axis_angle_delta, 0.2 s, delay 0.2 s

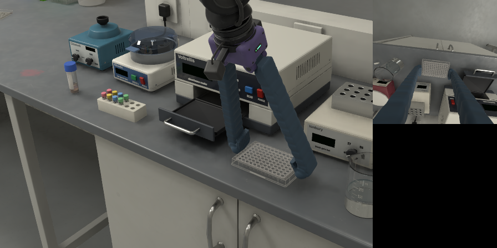R 524 -872 44, 26 -27 -93, 71 70 -1, 123. Camera -329 -662 621, 86 -5 -50, -9 -100 -5

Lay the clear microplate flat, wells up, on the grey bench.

position: -0.1 0.0 -1.5; rotation: 0.19 -0.98 -0.09 0.5; gripper: 14.6
